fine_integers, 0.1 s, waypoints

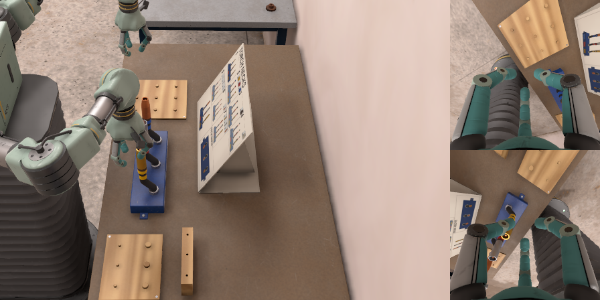R 445 -173 266, 1 -1 -100, -100 0 -1, 39, tips 0 -28 146, 24 14 146, -24 14 146. L 413 328 245, 0 0 -100, 100 0 0, 35, tips 0 26 146, 22 -13 146, -22 -13 146. Base. Camera 627 -1221 1375, 5 69 -72, 100 -3 3
44548,-17255,26596,-22226,22125,-220,3943,0,-2773,14593,2408,1364,14634,-2419,1357,14643,41322,32830,24512,22167,22258,-13,3535,0,2589,14625,2197,-1261,14639,-2230,-1297,14610,0,0,0

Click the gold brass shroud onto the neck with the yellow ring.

42654,-23332,27286,-22194,22250,-414,3907,0,-2782,14592,2370,1308,14629,-2398,1342,14641,41318,32888,24498,22153,22251,-135,3482,0,2531,14623,2174,-1202,14577,-2267,-1225,14602,-4,63,5
